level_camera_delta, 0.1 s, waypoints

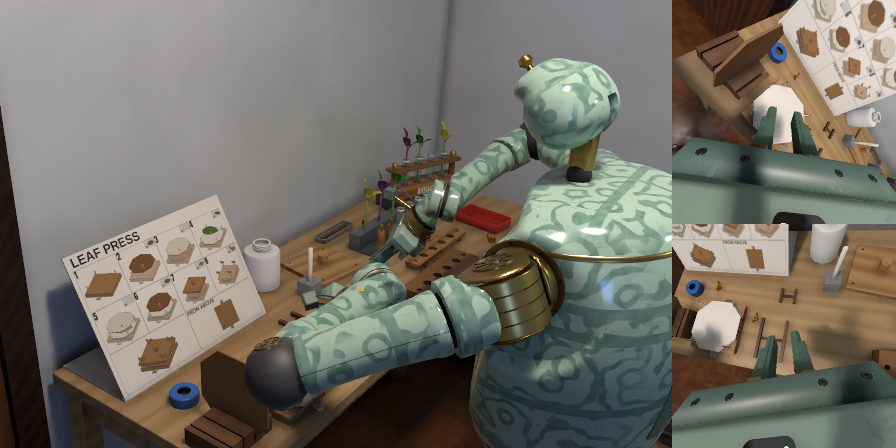R 112 740 1425, -61 77 16, 25 0 97, 20. L -34 758 1148, -61 71 35, 3 -43 90, 22. Base. Camera 1759, 2 42 91, 100 -4 0

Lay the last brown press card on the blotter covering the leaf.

R500500499500500500500 L475486484482523496500 B500500500
